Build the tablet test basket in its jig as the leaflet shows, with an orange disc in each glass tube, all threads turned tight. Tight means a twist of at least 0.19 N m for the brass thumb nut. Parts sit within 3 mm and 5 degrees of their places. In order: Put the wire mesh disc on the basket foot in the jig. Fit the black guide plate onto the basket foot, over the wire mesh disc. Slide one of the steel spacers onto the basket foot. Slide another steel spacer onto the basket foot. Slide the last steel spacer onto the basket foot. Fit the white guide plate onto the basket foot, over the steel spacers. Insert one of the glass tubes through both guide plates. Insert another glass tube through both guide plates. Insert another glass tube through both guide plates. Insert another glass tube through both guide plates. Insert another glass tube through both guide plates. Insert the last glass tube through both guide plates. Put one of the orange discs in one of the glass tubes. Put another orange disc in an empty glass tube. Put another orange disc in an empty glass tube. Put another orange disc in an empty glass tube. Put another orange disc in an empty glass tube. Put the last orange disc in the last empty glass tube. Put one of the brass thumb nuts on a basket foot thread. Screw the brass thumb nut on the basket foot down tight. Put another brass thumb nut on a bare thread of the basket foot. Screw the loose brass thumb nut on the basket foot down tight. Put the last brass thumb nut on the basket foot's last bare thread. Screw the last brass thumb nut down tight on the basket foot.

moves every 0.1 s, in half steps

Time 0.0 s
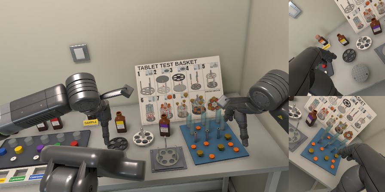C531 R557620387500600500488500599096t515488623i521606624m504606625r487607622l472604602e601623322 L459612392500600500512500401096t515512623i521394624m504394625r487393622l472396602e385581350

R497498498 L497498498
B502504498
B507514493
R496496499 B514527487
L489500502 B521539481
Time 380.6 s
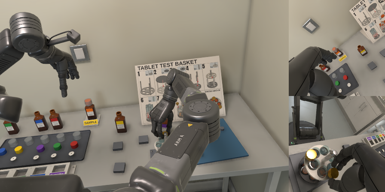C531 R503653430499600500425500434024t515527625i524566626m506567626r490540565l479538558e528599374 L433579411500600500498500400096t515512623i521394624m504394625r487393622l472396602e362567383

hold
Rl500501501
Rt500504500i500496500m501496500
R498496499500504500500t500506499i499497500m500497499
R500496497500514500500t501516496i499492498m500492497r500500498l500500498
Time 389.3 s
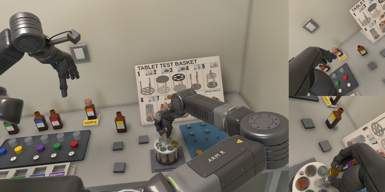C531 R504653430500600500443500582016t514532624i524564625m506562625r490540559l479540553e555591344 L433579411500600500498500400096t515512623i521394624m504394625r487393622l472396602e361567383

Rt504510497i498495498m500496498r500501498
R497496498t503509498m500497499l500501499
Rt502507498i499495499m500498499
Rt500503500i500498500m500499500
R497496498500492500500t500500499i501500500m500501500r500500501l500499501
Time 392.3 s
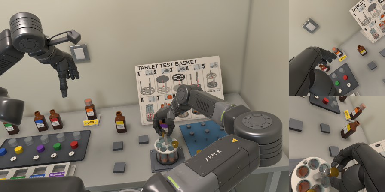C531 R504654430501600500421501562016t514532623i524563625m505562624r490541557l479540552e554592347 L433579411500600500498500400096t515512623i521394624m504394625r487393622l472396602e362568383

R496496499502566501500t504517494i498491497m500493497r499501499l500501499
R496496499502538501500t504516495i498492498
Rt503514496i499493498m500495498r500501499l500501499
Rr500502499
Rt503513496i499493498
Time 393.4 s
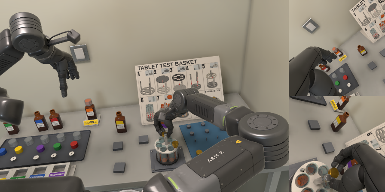C531 R504653430500600500433500574020t515529624i524565625m506563624r490542556l478542551e554593346 L433579411500600500498500400096t515512623i521394624m504394625r487393622l472396602e362568383

R498498499500412500500
R498498499500398500500i500499500
R497498498500388500500i500499500e439516582
R497498498500384500500r500500501l500499501
R498496499501382498500
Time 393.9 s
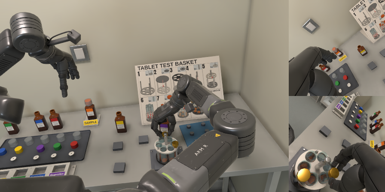C531 R504654430500600500401500488021t514528624i524565625m506564624r490542556l478542551e542598362 L433579411500600500498500400096t515512623i521394624m504394625r487393622l472396602e362568383

R500496497501384498500e400500588
R498496496500416497500
R498496496500460497500
hold
hold
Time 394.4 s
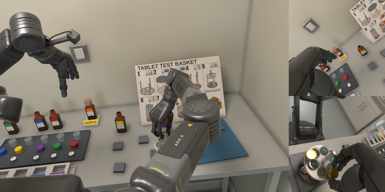C531 R503653430500600500424500435022t514528624i524565625m506564624r490542557l478541552e528599374 L432579411500600500498500400096t515512623i521394624m504394625r487393622l472396602e362567383

hold
R498496499t500502499
Rt501501500i500501501m501501501r500498505l501499504
R498496499500502500500t501501500i500501500r500498509l501498508
R498498499500504500500t502517495i499493498m500493497r500499506l501499506
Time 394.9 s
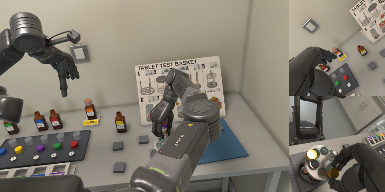C531 R504653430500600500424500435022t515528624i524566625m506565625r490540561l479539555e528598374 L433579411500600500498500400096t515512623i521394624m504394625r487393622l472396602e362568383

R500498497500536500500t504532487i498484494m499485493r500501500l500500501
R498498496500580500500t505537483i498482494m499483492r500500497l501500497e571500445
R498498496500608500500t505533484i498484494m499486493r500500497l501501497
R498496496500616500500t505532486m500485494r500500497l501501498
R497498498503618500500t505529487i497486495m500486494l500501498e580486410
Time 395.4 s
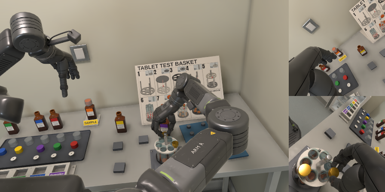C531 R504653430501600499400501496015t514533623i524563624m506563624r490541561l479540555e544599361 L433579411500600500498500400096t515512623i521394624m504394625r487393622l472396602e362568383

R497498498503618500500t504526490i497487496m500487495r500500497l500500498
R497498498502606501500t504522492i497490497m499490496r500501497l500500498e546472432
R497498498502592501500t504519494i498491498m499492497l500501498
R497498498500578500500t504516495i499493498m500493498l500501498
R496498499502558501500t503513496i499493498m500495498r499501499
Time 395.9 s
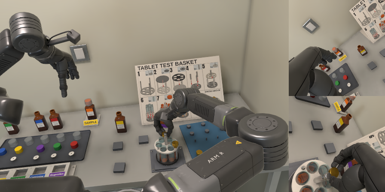C531 R504653430501600500433501575016t514532623i524564625m506563624r490542557l479541552e555592345 L433579411500600500498500400096t515512623i521394624m504394625r487393622l472396602e362568383

Rt503512496i499494498r499501499l500501499e502486497
Rt502511497m500496499
Rt503513496m500495498r500501499
Rt503517495i499493498m500494498
Rt502512496i499495498m500496498
Rt501503500i500499500m500499500
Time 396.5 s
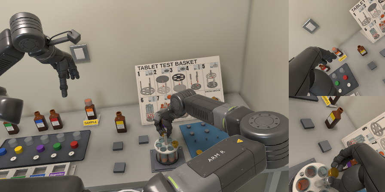C531 R504653430500600501443500582017t514531624i524563625m506562624r490543556l478542551e555590344 L433579411500600500498500400096t515512623i521394624m504394625r487393622l472396602e362568383

R498498499500490500500t500499500i500501500m500501500r500499500
R498498499498466499500t500498500i500502500m500502500
R498498499498440499500
R498498499500424500500
R498496499502410501500i500499500
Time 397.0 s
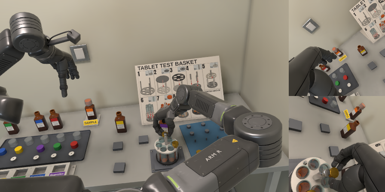C531 R504654430501600500414501550022t515528624i524565625m506564624r490542556l478542551e553594348 L433579411500600500498500400096t515512623i521394624m504394625r487393622l472396602e362568383

R497496498500398500500t500501500
R497496498500386500500
R497498498500384500500e420512590
R498498499500384500500
R498496499501386498500
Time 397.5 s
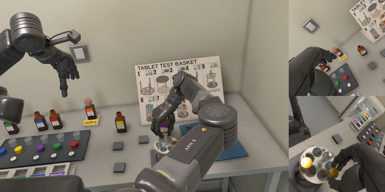C531 R504653430499600500411499455021t515528624i524565625m506565624r490542556l478542551e537598368 L433579411500600500498500400096t515512623i521394624m504394625r487393622l472396602e362568383

R498496496500424497500
R498496496500466497500
hold
hold
hold
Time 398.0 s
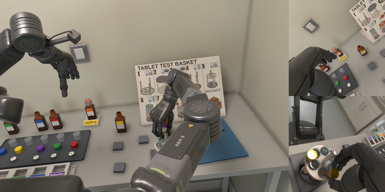C531 R504653430500600500424500435021t514528624i524564625m506565624r490542556l478542551e528599374 L433579411500600500498500400096t515512623i521394624m504394625r487393622l472396602e362567383

Rt500502499
Rt501500500i500500501m500499501r500498510l501497509
R498498499500502500500t501505499i500499500m500499500l501497508
R498498499500508500500t502519495i499492498m500492497r500499506l501498505
R500498497500544500500t504532487i498485494m499486493r500501498l500501498e537494472
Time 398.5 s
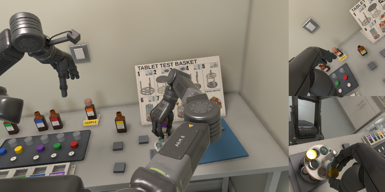C531 R504654430500600500421500439017t515531623i524563625m506563624r490540565l479539558e528599374 L433579411500600500498500400096t515512623i521394624m504394625r487393622l472396602e362568383

R500498497501586498500t504532486i497484494m499485493r500500497l501500497
R500496497500612500500t504530487m499486494r500500497l501500497
R498496496502618501500t503527489i498486495m500487494r500500497l500501498e590490409
R497496498502616501500t503524491i498487496m500488496l500500498
R496496499502616501500t503521492i499489497m500490496r500501497l500500498e561476418
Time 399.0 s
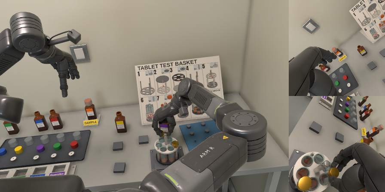C531 R504654430501600500405501531016t514532623i524563625m506563625r490540560l479540554e548596355 L433579411500600500498500400096t515512623i521394624m504394625r487393622l472396602e362567383

R496496499502604501500t503518494i498491498m500492497r500501497l500501498
R498496499502588501500t502515496i499493498m500494498l500501498e526470457
R498496499500576500500t502511497i499495498m500496498
R497496500500552500500t501510498m500496499r500501499l500501499
Rt501508498i499496499m500497499l500501499
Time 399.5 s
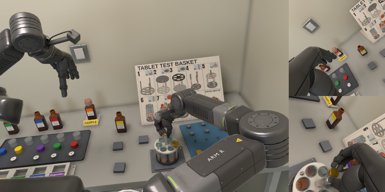C531 R504653430500600500442500582017t514530624i524563625m506563625r490542557l478541552e555590344 L433579411500600500498500400096t515512623i521394624m504394625r487393622l472396602e362568383

Rt502510497i499495499
Rt502511497r499501499
hold
Rt501506498i499497499m500498499r500501500
R497498500502498501500t500501500i500499500m500499500r501500500
R498498499500486500500t500499500i500501500m500501500
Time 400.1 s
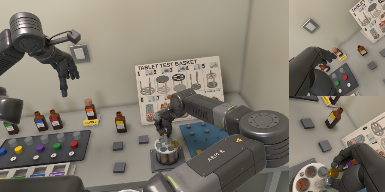C531 R504653430500600500442500582018t514529624i524563625m506563625r490543556l478542551e555590344 L433579411500600500498500400096t515512623i521394624m504394625r487393622l472396602e362568383

R498498499500458500500t500499500i500502500m500502500r500499500
R498498499498434499500t500499500i500502500m500502500
R498498499500418500500
R497498498500406500500m500501500
R497498498500392500500
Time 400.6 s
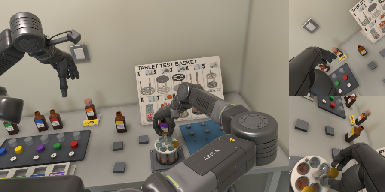C531 R504654430501600500407501537022t515528624i524565625m506565625r490542556l478542551e551595352 L433579411500600500498500400096t515512623i521394624m504394625r487393622l472396602e362568383

R497496498500386500500r500500501l500500501e431514586
R497496498500384500500m500501500r500500503l500499501
R497496498501380498500i500501500r500499504l501498505
R497498498501394498500r500499507l500499503e406502575
R500498497498438499500l500499502
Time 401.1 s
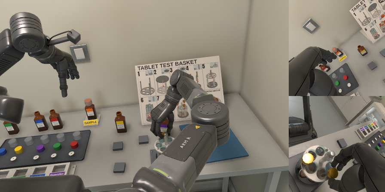C531 R503654430499600501418500443024t515527624i524566625m506566625r490541561l479540555e531598372 L432579411500600500498500400096t515512623i521394624m504394625r487393622l472396602e362568383

R501496498500478497500l500500502
R502498497
Rr500500501l500500503
Rr500500501l500500502
Rr500500501
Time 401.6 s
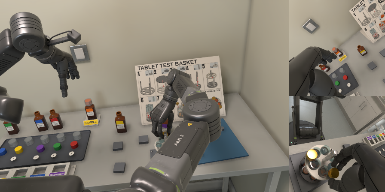C531 R504653430500600500424500435024t515527624i524566625m506566625r490541565l478540558e528598374 L433579411500600500498500400096t515512623i521394624m504394625r487393622l472396602e362568383

Rt500504500i500496500m501497500r500500501l501499502
R497496498500502500500t501506499i499497500m500498500
R498498496500516500500t500501500i500499500m500500501
R500498497500556500500t500503499i500498499m500499500
R500498497500596500500t501512497i499494498m500495498r500500498l500500498e582496434
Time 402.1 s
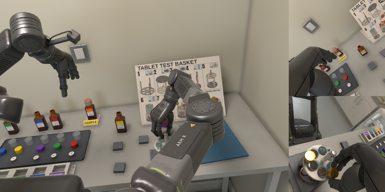C531 R503654430500600500415500448021t514529624i524564625m506565625r490541566l479539559e532598371 L432579411500600500498500400096t515512623i521394624m504394625r487393622l472396602e362568383

R500496497500616500500t502520493i499490497m500491496r500500497
R498496496502618501500t503521493i498489497m500491496l501500497
R497496498502618501500t504519494r500500497l501501497e573486412
R497494498502614501500t505518494r499500497e556468422
R497496498502598501500t505516495i498490497m499493497l500500498
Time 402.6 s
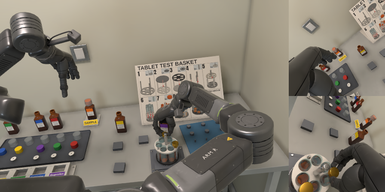C531 R504654430501600499411501546016t513532624i524563625m507563624r490541562l479540555e552594350 L433579411500600500498500400096t515512623i521394624m504394625r487393622l472396602e362568383

R497496498503584500500t504515496i498491498m499494498r500500497l500500498
R496496499502570501500t504514496i499492498l500500498
R496494499502542501500t503513496m500496499r500501497l500501498
Rt503510497i499495498m500498499l500501498
R496496499500504500500r500501498
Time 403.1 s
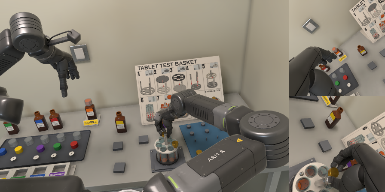C531 R504654430500600500443500582017t514531624i524563625m506562625r490541558l479540552e555590344 L433579411500600500498500400096t515512623i521394624m504394625r487393622l472396602e362568383

Rt503509498r500501498l500501499
Rt503508498i499496499m500499500l500501499
Rt503511497i499494498m500498499
R497496498500498500500t502506499i499497500m500499500e497494500
R497496498500496500500t500500499i500500499m500500499r500500501l500499501
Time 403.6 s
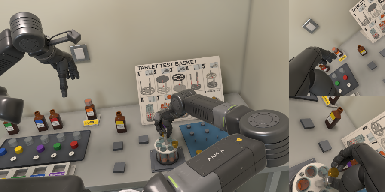C531 R504654430500600500442500582018t514530624i524564625m506562625r490542556l478542551e555589344 L433579411500600500498500400096t515512623i521394624m504394625r487393622l472396602e362568383

R497496498500478500500t500499500i500501500m500501500
R497498498500450500500t500498500i500502500m500502500e495534514 Le504500501
R498498499500430500500
R500500497500414500500i500501500
R498498499501400498500
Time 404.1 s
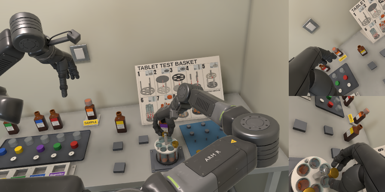C531 R504654430500600500409500541022t514528624i524565625m506564625r490542557l478541552e552595349 L433579411500600500498500400096t515512623i521394624m504394625r487393622l472396602e362568383

R498498499501390498500r500499502l501500502
R498496499500386500500t501500500m500501500r500498503l501499504e426510585
R497496498500382500500i500501500r500497503
R497496498501382498500m501501500r500498503l500499504
R498498496500406497500r500500502l500499504
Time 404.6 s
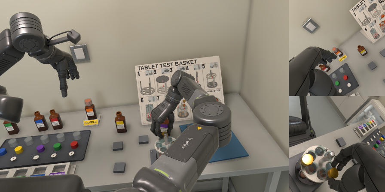C531 R503653430499600501417500445023t515527624i524566625m506565625r490539561l478539557e534599370 L432579411500600500498500400096t515512623i521394624m504394625r487393622l472396602e362568383

R500498497500450497500r500500502l500500502
Rr500500502l501500502
Rr500500502
hold
R498496499r500501501
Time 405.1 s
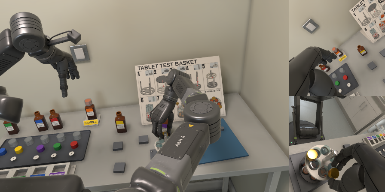C531 R504654430500600500424500435024t515527624i524566625m507566625r491539564l479539559e528599374 L433579411500600500498500400096t515512623i521394624m504394625r487393622l472396602e362567383

Rm500501500r500501501
Rt500504500i500496500m500497500r500501502
R498498499500504500500t501510498i499496499m500496499r499501501
R500498497500528500500t500502500i500499500m500499500r499500501e523496485
R500498497500570500500t500504499i500498500m500499500
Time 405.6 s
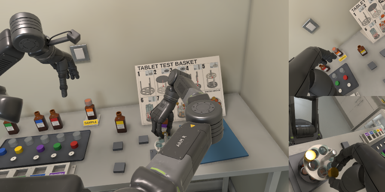C531 R504654430500600500416500446020t514530624i524565625m507564625r490540566l479539559e530599373 L432579411500600500498500400096t515512623i521394624m504394625r487393622l472396602e362568383

R498498496500604500500t502513496i499493498m499495498r500500498l500500498
R498496496502616501500t503523492i498488496m499490496r500500497e593494412
R498496496502620501500t504523492i498488496m499490496l501500497
R497496498502620501500r500500497e569476411
R497496498502608501500t505521493r500500497l501501497
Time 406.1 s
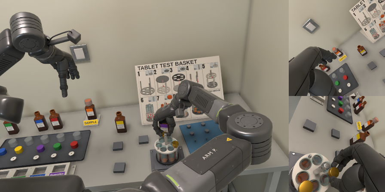C531 R504654430501600500409501542016t514532624i524563625m506562624r490540562l479539556e550596353 L433579411500600500498500400096t515512623i521394624m504394625r487393622l472396602e362568383

R496496499502594501500t504519494i498489497m500492497e532466449
R496496499502580501500t504518494i498490497r500500497l500500498
R496494499502564501500t504515495i499492498m500494498r500501497l500500498
R496494499502534501500t504514496i499493498m500495498l500500498
Rt503512496m500496498r500501498l500501498
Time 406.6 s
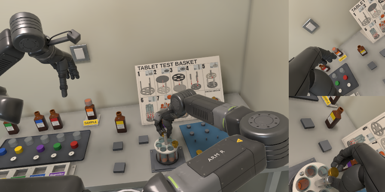C531 R504654430500600500443500582017t514531624i524563625m506562624r490541558l479540553e555590344 L433579411500600500498500400096t515512623i521394624m504394625r487393622l472396602e362568383

Rt503511497i499494498r500501498
R497496498m500497499l500501499
Rt502509498i499495499m500498499
Rt501503500i499498500m500499500r500500501
R497496498500494500500t500499500i500501500m500501500l500499501
R497496498500470500500
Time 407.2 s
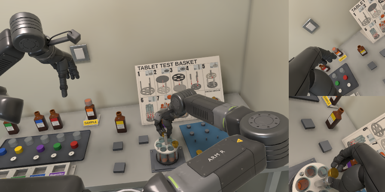C531 R504653430500600500440500580020t514529625i524564625m506563625r490541557l478541552e555590344 L433579411500600500498500400096t515512623i521394624m504394625r487393622l472396602e362568383

R498498499498442499500t500499500i500502500m500502500
R498498499500424500500
R498498499500410500500
R498498499500398500500t500501499
R497498498500388500500t500500499r500499501
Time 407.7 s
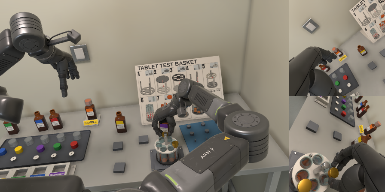C531 R504654430500600500401500516022t514528624i524565625m506565625r490541558l478540553e549596354 L433579411500600500498500400096t515512623i521394624m504394625r487393622l472396602e362568383

R497498498500384500500r500500502l501500502e421512589
R497496498500384500500r500500502
R497496498501384498500r500500501
R498498496501420498500m500501500r500500502l500500501
R500496497500464497500
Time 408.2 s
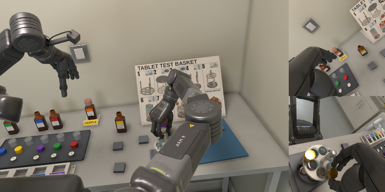C531 R503654430499600501423500436023t514527624i524565625m506565625r490541560l479540555e529599373 L432579411500600500498500400096t515512623i521394624m504394625r487393622l472396602e362568383

Rt501501501r500500501
hold
hold
hold
Rt500503500i500498500m500500501r500499505l501499505
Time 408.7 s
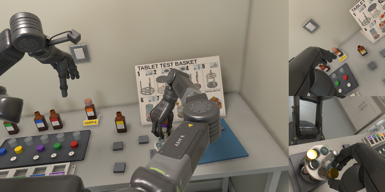C531 R504653430500600500424500435023t515528625i524565625m506565625r490541561l478540555e528599374 L433579411500600500498500400096t515512623i521394624m504394625r487393622l472396602e362568383

R498498499500510500500t500504499e505494496
R498498499500550500500t501512497i499494499m500496499r500500503l500500502e542494469
R500498497500590500500t501518494i499492497m500493497r500500497l500500498
R499498494500612500500t501516495r500500497
R498496496502616501500t503515495i499491497m500495498r500500497l501501497e588490408
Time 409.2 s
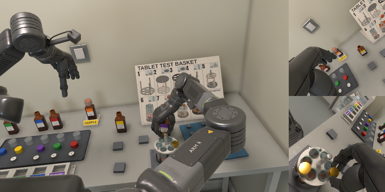C531 R504654430501600500400501492017t513532624i524564625m506563624r491540563l479539557e541598364 L433579411500600500498500400096t515512623i521394624m504394625r487393622l472396602e362568383

R495496496502620501500t504515496m500494498r500500497
R495496496502616501500t505517495i498490497l501501498e559472422
R495496496502602501500r499500497l500500498
R497496498502586501500t505516495i498491498r499500497l500500498
R496496499502576501500t505513496i498492498m500496498l500500498e515474472
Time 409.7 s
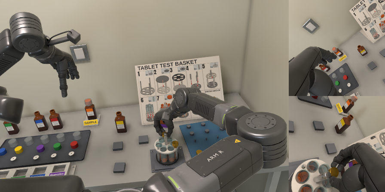C531 R504654430500600500431500572016t514532624i524564625m506563624r490540559l479540553e554592346 L433579411500600500498500400096t515512623i521394624m504394625r487393622l472396602e362568383

R496496499502550501500t505512497i498493498m500496499r500501498l500501498
Rt504511497i499494498m500497499
R496496499501504498500t504510497m500498499
Rr500501499l500501499
Rt504509498
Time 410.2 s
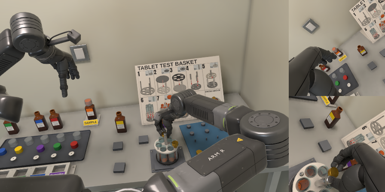C531 R504654430500600500443500582017t514531624i524564625m506563624r490541556l478542551e555590344 L433579411500600500498500400096t515512623i521394624m504394625r487393622l472396602e362568383

Rt504510497r500502499
R496496499500498500500t502506499i499497499m500499500r500501500
R496496499500496500500t500501500i500499500m500499500r500499500
R497496498501482498500t500499500i500501500m500501500
R497498498501456498500t500499500i500502500m500502500e495532514
R498498499500434500500 Le501498498
